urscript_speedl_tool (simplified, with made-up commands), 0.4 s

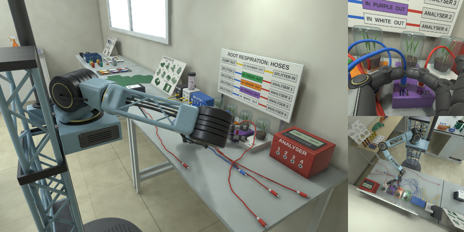R 333 584 1104, 91 3 40, 41 -7 -91, 0, tips 0 -15 158, 30 109 168, 0 8 160, -30 112 167. Base. Camera 659, 0 43 90, 100 0 0

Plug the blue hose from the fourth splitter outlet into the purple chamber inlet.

speedl(in_tool([-0.025, 0.003, 0.002, 0.00, 0.00, 0.00]), a=5)
rq_move(255)
set_thumb([0.000, 0.005, -0.003])
set_index([0.000, -0.009, 0.006])
set_middle([0.000, -0.009, -0.006])
set_ring([0.000, -0.006, 0.004])
set_base([0.000, 0.000, 0.000])
